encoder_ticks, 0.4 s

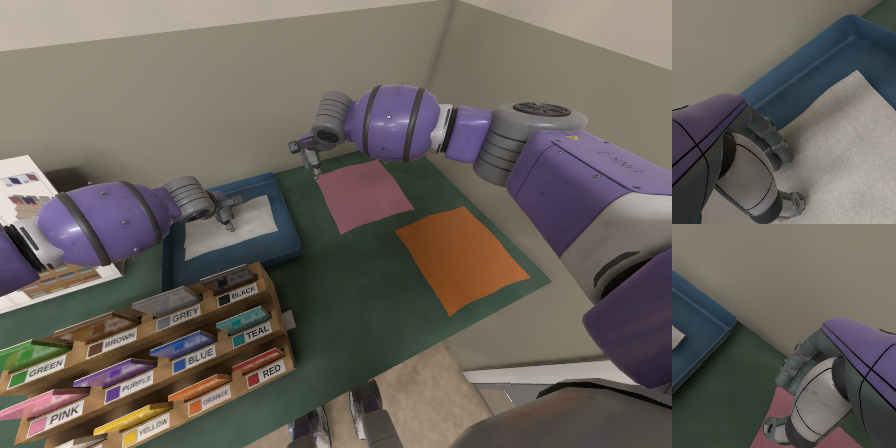R joints 96 31 -87 84 -131 58 -128, 618 -80 122, -1 0 -100, 98 20 -1, 32, tips 15 23 124, 21 70 125, 4 70 125, -13 71 122. L joints 92 39 -99 86 39 -55 77, 579 178 21, -5 0 -100, -99 -14 5, 31, tips 15 -24 124, 22 -69 125, 5 -70 125, -13 -70 122. Torso joints 465. Base. Head -15 55. Camera 140 -19 542, 56 -15 -82, -26 -97 0
3139,2397,1061,2998,556,2707,587,32,15,23,124,21,70,125,4,70,125,-13,71,122,3091,2491,922,3025,2489,1423,2928,31,15,-24,124,22,-69,125,5,-70,125,-13,-70,122,465,0,0,2048,1877,2673

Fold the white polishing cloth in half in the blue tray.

3141,2398,1062,3000,556,2708,587,32,15,23,124,20,71,125,4,71,125,-13,71,122,3104,2497,902,3047,2485,1419,2950,31,15,-24,124,21,-70,126,5,-70,125,-13,-71,122,464,0,0,2048,1879,2673
